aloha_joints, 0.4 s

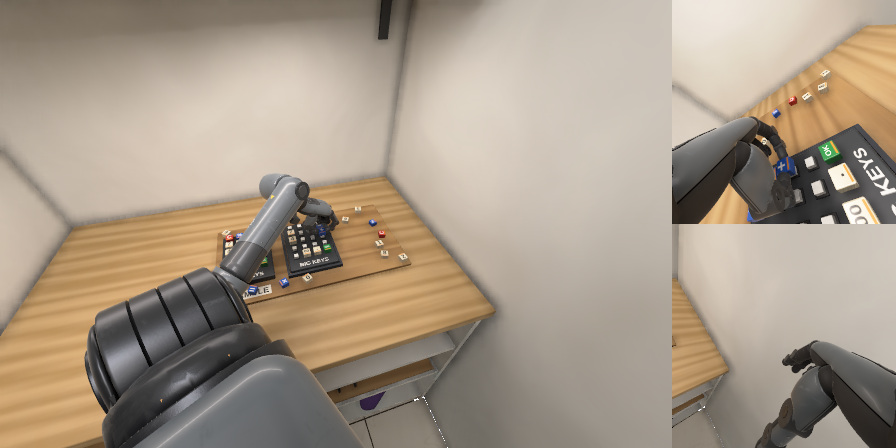R joints 95 68 -53 136 85 -98 89, 450 -54 408, 0 0 -100, 100 -1 0, 96, tips 17 -13 122, 29 106 123, 6 107 125, -18 107 121. L joints -8 34 31 104 55 -77 -30, 451 541 49, 4 0 -100, -98 21 -3, 7, tips 17 -30 107, 25 -61 109, 6 -45 64, -14 -43 56. Torso joints 665. Base. Head 50 42. Camera 105 64 607, 48 57 -67, 76 -65 0
[-0.137, 0.592, 0.533, 1.819, 0.958, -1.348, -0.521, 0.07, 0.017, -0.030, 0.107, 0.025, -0.061, 0.109, 0.006, -0.045, 0.064, -0.014, -0.043, 0.056, 1.657, 1.184, -0.926, 2.367, 1.488, -1.712, 1.549, 1.00, 0.017, -0.013, 0.122, 0.029, 0.106, 0.123, 0.006, 0.107, 0.125, -0.018, 0.107, 0.121, 0.665, 0.000, 0.000, 0.000, 0.868, 0.730]

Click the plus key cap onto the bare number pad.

[-0.151, 0.567, 0.527, 1.817, 0.939, -1.308, -0.532, 0.10, 0.017, -0.028, 0.107, 0.025, -0.063, 0.109, 0.006, -0.045, 0.064, -0.013, -0.043, 0.056, 1.658, 1.184, -0.925, 2.368, 1.489, -1.713, 1.550, 1.00, 0.017, -0.013, 0.122, 0.029, 0.106, 0.124, 0.006, 0.107, 0.125, -0.018, 0.107, 0.121, 0.665, 0.000, 0.000, 0.000, 0.867, 0.729]
